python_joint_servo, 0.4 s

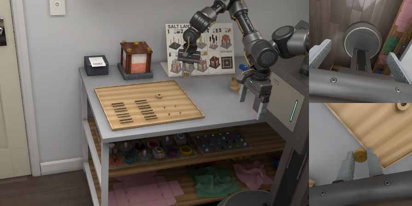R joints -3 127 -1 128 -61 26 72, 336 -490 134, 1 1 -100, 90 -44 0, 24. L joints 162 15 -122 117 -46 57 -165, 370 112 307, 0 0 -100, 0 -100 0, 110. Torso joints 568. Base. Camera 1111 1043 982, -32 -79 -52, -94 33 8
right.servo_j([-0.056, 2.214, -0.013, 2.238, -1.072, 0.447, 1.253])
right.gripper.move(0.024)
left.servo_j([2.819, 0.254, -2.137, 2.037, -0.795, 0.987, -2.875])
left.gripper.move(0.110)
torso.move(0.568)
base.move(0.000, 0.000, 0.000)

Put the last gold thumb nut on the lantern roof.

right.servo_j([0.173, 2.220, -0.315, 1.949, -1.219, 0.551, 0.988])
right.gripper.move(0.013)
